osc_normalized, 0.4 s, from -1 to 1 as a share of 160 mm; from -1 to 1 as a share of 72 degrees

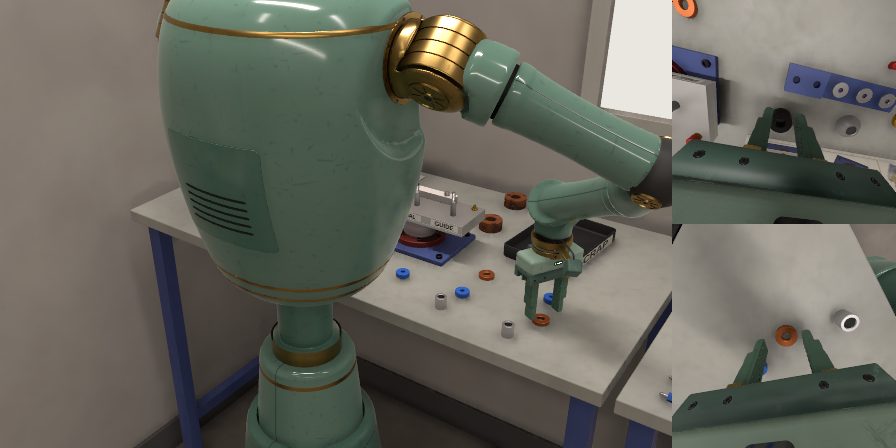R 300 -314 31, 0 0 -100, -87 49 0, 48. L 404 269 113, 1 -1 -100, 0 100 -1, 30. Base. Camera -816 -722 798, 70 55 -46, 61 -79 -3

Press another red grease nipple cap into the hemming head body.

[0.000, 0.000, 0.000, 0.000, 0.000, 0.000, 0.12, -0.271, 0.487, -0.177, 0.000, 0.000, 0.000, 0.46, 0.000, 0.000, 0.000]
